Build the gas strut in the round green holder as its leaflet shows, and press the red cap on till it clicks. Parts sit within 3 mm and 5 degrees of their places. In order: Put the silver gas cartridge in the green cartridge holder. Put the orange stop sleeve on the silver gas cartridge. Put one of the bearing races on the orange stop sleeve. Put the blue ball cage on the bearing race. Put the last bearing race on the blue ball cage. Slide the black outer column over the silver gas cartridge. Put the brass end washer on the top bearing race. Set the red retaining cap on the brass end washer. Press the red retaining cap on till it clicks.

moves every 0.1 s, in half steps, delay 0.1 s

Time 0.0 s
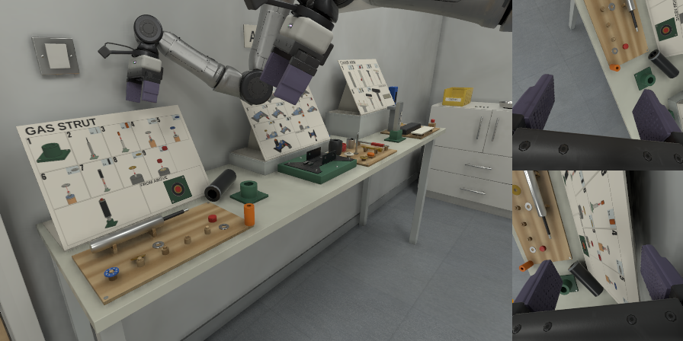C520 R422522457483595475431507572094e499517486 L509510377454588507481482597094e602483337

hold
R509500496498496501500 L510508498497502499500
R527500491496490502500 L527520493495504498500
R544500486495484504500 L553538487491510493500
R553500483495482504500 L572554481485516489500
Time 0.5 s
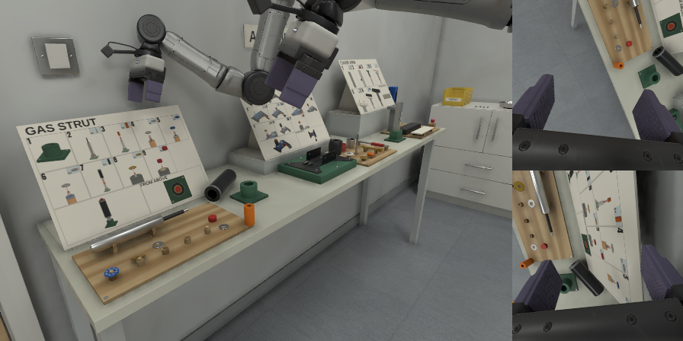C520 R427522456483595472426507567094e503518487 L515514376456590506484486598094e607482337

R555500482493480505500 L582562478479520487500
R557500481493478503500 L585562476477522486500
R558502483493478503500e545508516 L583560477476522484500
R557500481493480503500e544506517 L579558476474524485460
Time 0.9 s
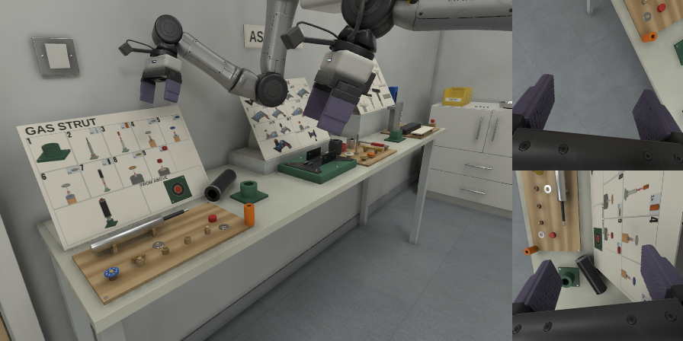C520 R438522452485593465417508555094e513520489 L532527371465594497499503600094e620479336

R557500481493480505500 L573556479474524485460
R557500481493478505500 L572552480474524485460
R558500483493478503500 L568548481475524482500
R558498483493478503500 L568548481475524482460
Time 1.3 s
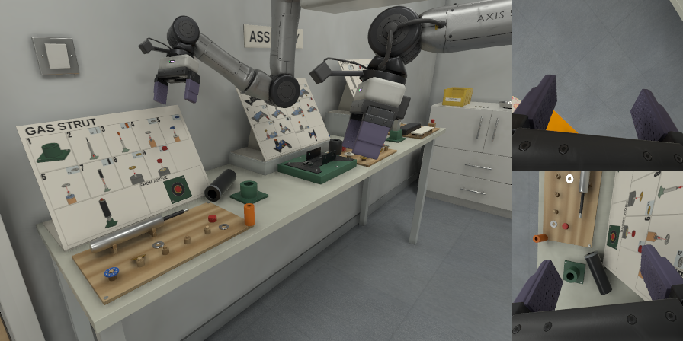C520 R450522448488590459409507542094e522520492 L546538367475596485518520596080e628477336

R557500481493480505500 L565548480474524485461
R557500481493480505500 L567548479474524485500
R557500481493478503500e540498518 L567548479474524485500
R556500484493478503500e537498522 L567550479474524485500
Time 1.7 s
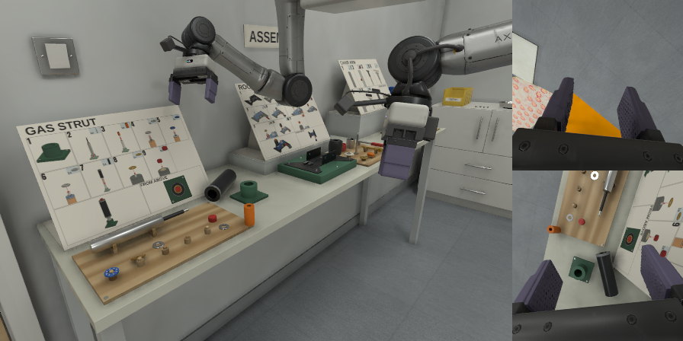C520 R462521444492588453404506528094e531520495 L560548363482594471537534587047e635475337

R558500483493478503500e539496521 L568550481474524485500
R560500482493480505500 L572552480476522484500e516494502
R557500481493480505500 L575552478476522484500e513494501
R557500481493478503500 L578556475474524485500e508494499
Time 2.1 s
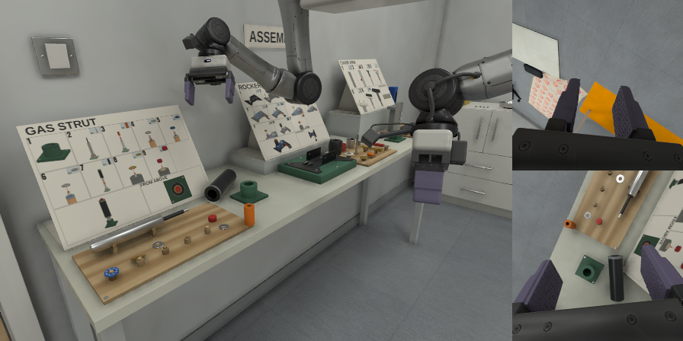C520 R475521440497585447401503511094e540519499 L577560358486589456557543570041e639475338

R558498483493478503500 L583560477476524484500e508498503
R558498483493478505500 L583560475477520486500e512502508
R553500483495480504500 L573552479483516490500
R546500486494484502500 L555540486489510494500
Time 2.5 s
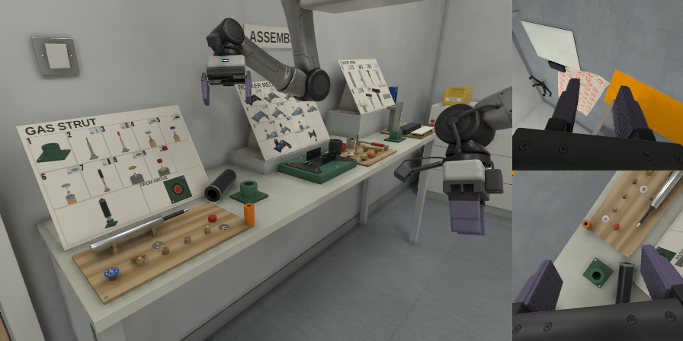C520 R487521437503583444400500496094e547517503 L593571353487583445569547555041e641475340

R530500490496490502500 L531522492494506496500
R514500497 L512508497
L502502499
hold
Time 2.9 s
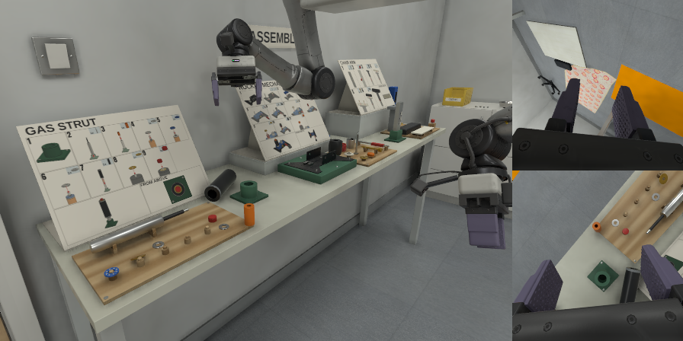C520 R490521436504582443400500493094e550517504 L595573353487582444571547553041e642475341

L500500500
B501500498
B502500493
B505500485
B507500477
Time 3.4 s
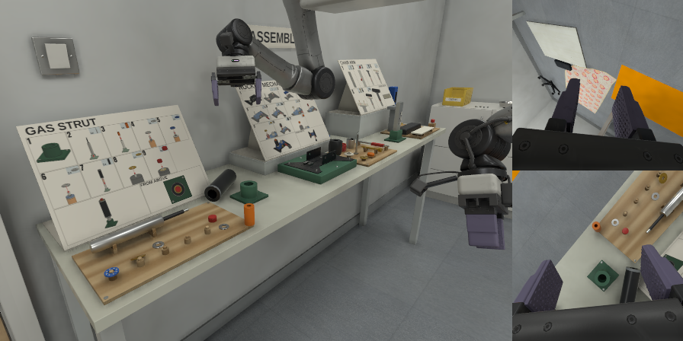C520 R489521437503582443400500495094e550517503 L593573352486582444572547551041e639475339

B510500470
B512500463
B515501455
B516502448
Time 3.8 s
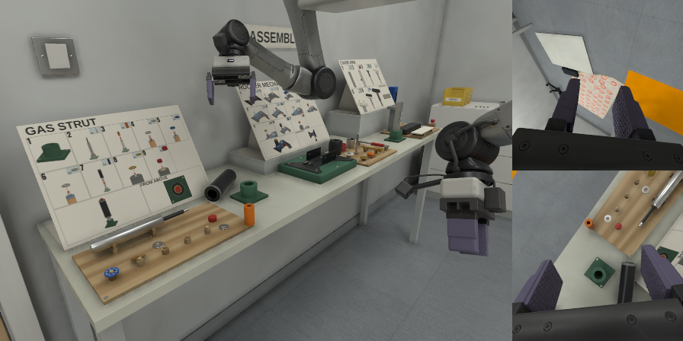C520 R484521442498582443400500503094e551517502 L581573348481582446576547545041e623475329

B518502442
B520503437
B521505432
B522506427
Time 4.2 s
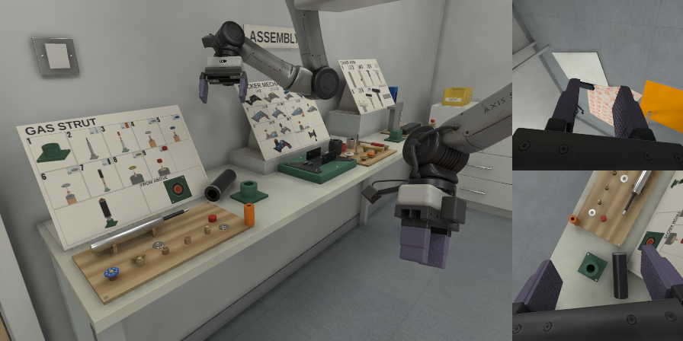C520 R477521451488582444402500520094e554517499 L556573342472582450582547532041e593476316

B522506423
B523508419
B522510416
B521511414
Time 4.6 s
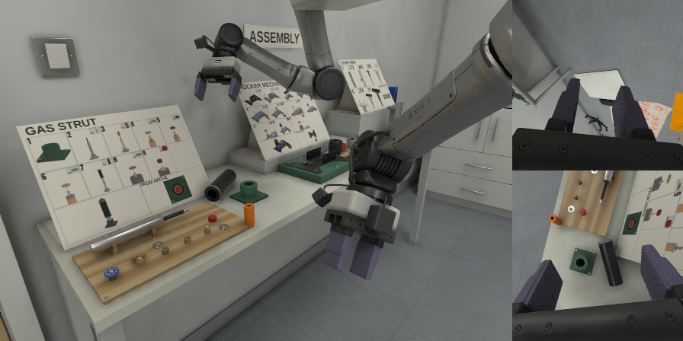C520 R472521464476582448409500541094e558517493 L525573340462582457587547513041e555476306

B520512412
B519512411
B517513411
B515513412
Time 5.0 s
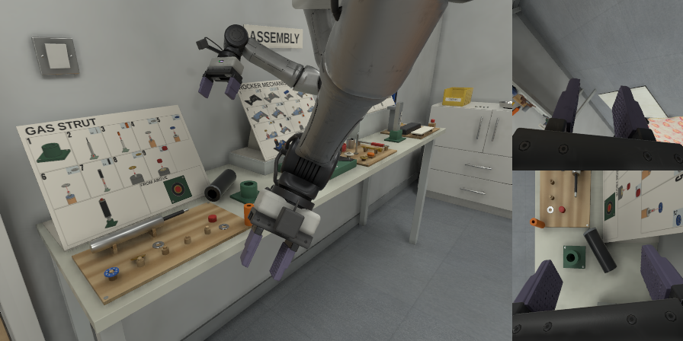C520 R472521477464582455422500563094e563517484 L492573344452582468588547490041e513475304

B513513413
B511512415
B509512418
B507511421
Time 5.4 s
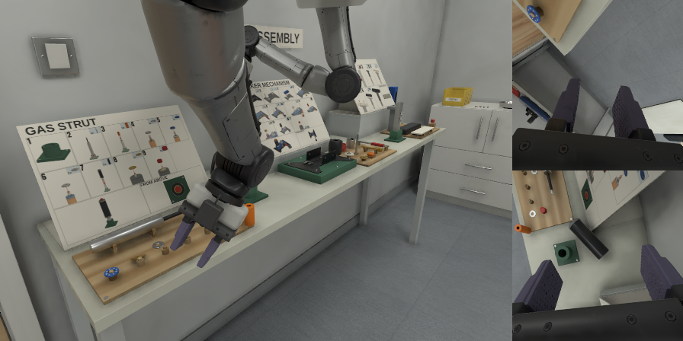C520 R478521490454582466440500580094e569517475 L465573356446582481583547469041e476475312

B505509424
B504508429
B503507434
B503506439
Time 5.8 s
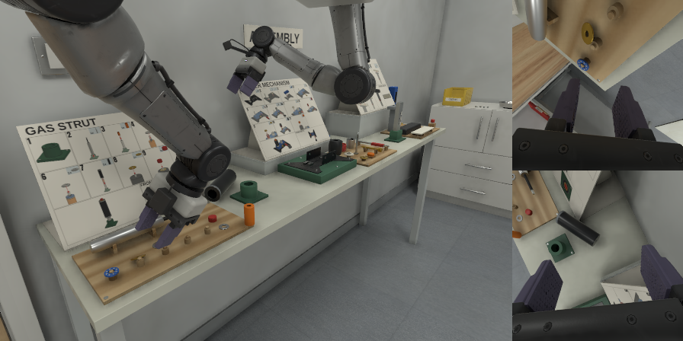C520 R490521501447582477461500592094e574517466 L446573374443582494573547450041e450476326

B502505445
B501504452
B501503459
B501502466
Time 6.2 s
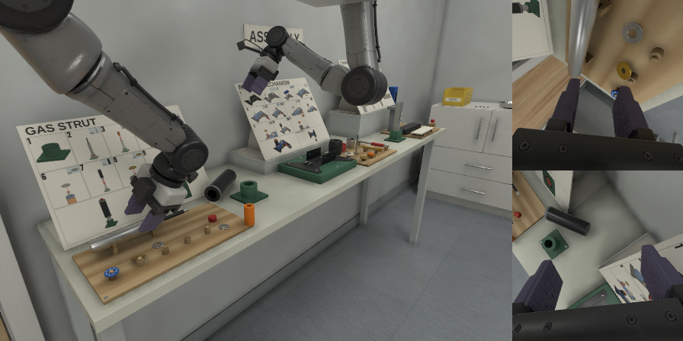C520 R499521506445582484473500596094e577517460 L438573385443582501566547441041e435475338

B500501473
B500501481
B500500488
hold
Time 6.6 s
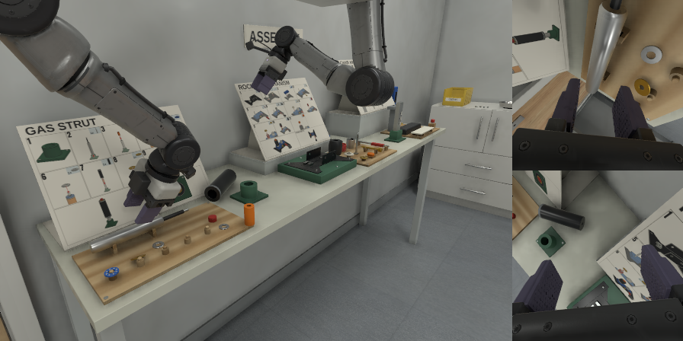C520 R504521508444582488480500598094e579517457 L435573392443582505562547437041e429475345

hold
hold
hold
hold
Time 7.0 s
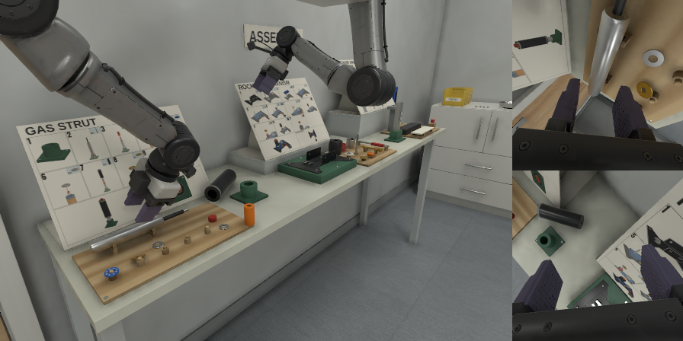C520 R504521508444582489480500598094e579517457 L435573393443582506561547437041e429475345

hold
R500498500 L500498500
R500488500e500488500 L500488500e500488500
R500472500e500472500 L500472500e500472500
R500456500e498458501 L500456500e499456498
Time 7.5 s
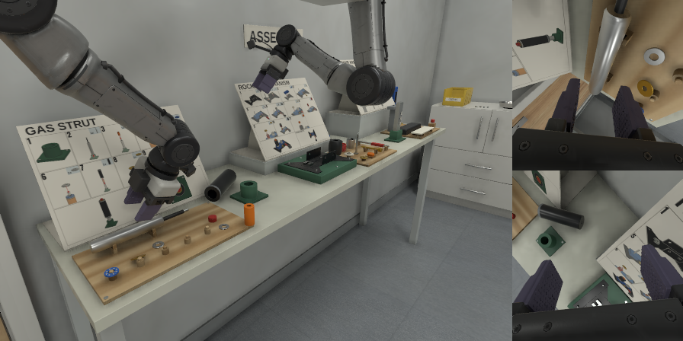C520 R504517508444582489480500598094e579514457 L435569393443582506561547437041e429473345

R500446500e494456502 L500446500e498450496
R500448500e497456503 L500448500e498450496
R500454500e499456503 L500454500e500454500
R500458500e500456500 L501458502e500458500
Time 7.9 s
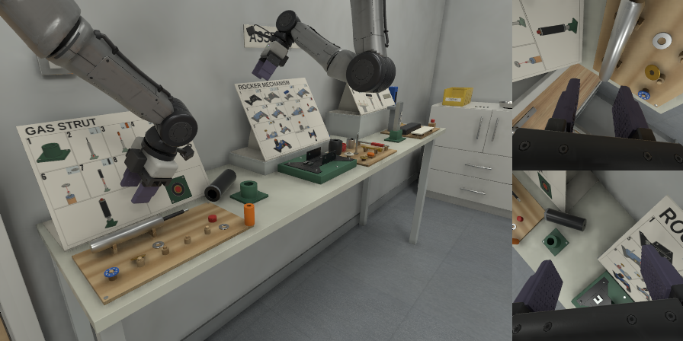C520 R504507508444582489480500598094e578505458 L435559393443582506561547437041e429463344

R500456500e500456500 L501458502e500458500
R500462500e504456498 L500464500e502460504
R500476500e505460496 L500476500e502470506
R500492500 L500490500
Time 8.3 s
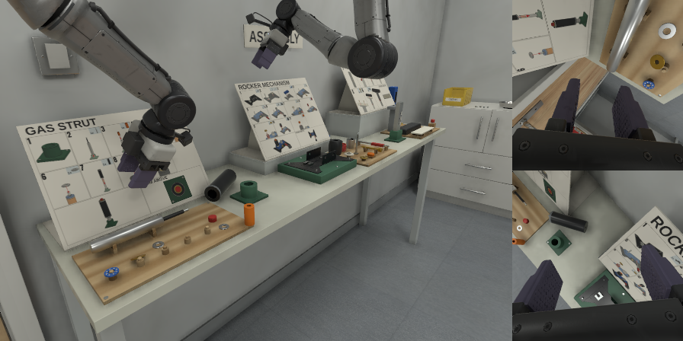C520 R504500508444582489480500598094e579496457 L435552393443582506561547437041e429455345

hold
hold
hold
hold
L501516502
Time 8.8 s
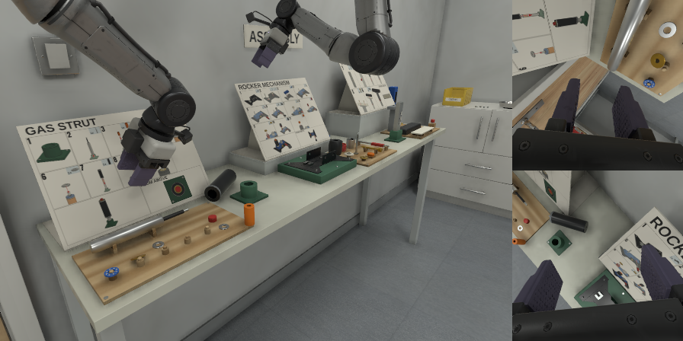C520 R504501508444582489480500598094e579496457 L435552393443582506561547437041e429455345

L502538506
L507564512
L509582516
L507592517
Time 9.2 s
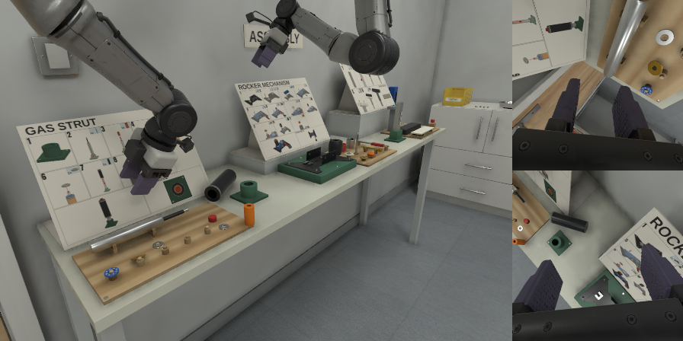C520 R504500508444582489480500598094e579496457 L436564395443582506561547437041e432463351

L502588514500498500500
L496568510
L491546506
L492522501
